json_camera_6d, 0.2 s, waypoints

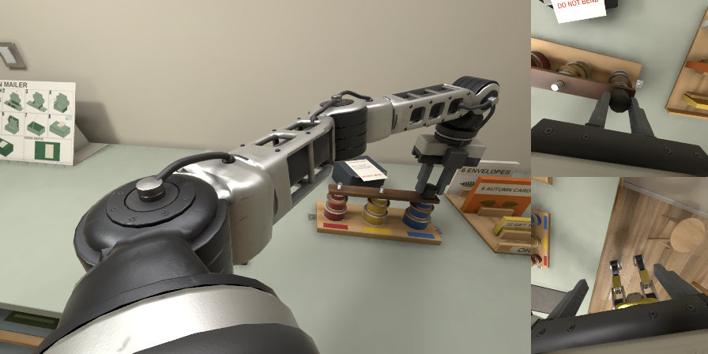R 328 29 84, 0 84 54, 36 50 -78, 110. L 380 25 561, 0 84 54, 99 8 -13, 31. Base. Head 69 33. Camera 451, 0 -84 -54
{"right": {"position": [0.328, 0.029, 0.084], "rotation": [0.931, -0.196, 0.306, 0.364, 0.503, -0.784], "gripper": 0.110}, "left": {"position": [0.380, 0.025, 0.561], "rotation": [0.153, -0.532, 0.833, 0.988, 0.083, -0.129], "gripper": 0.031}, "base": [0.000, 0.000, 0.000], "head": [1.198, 0.570]}

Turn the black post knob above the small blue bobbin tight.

{"right": {"position": [0.328, 0.029, 0.084], "rotation": [0.932, -0.196, 0.306, 0.364, 0.503, -0.784], "gripper": 0.110}, "left": {"position": [0.381, 0.025, 0.561], "rotation": [0.592, -0.434, 0.679, 0.806, 0.319, -0.499], "gripper": 0.023}, "base": [0.000, 0.000, 0.000], "head": [1.197, 0.570]}
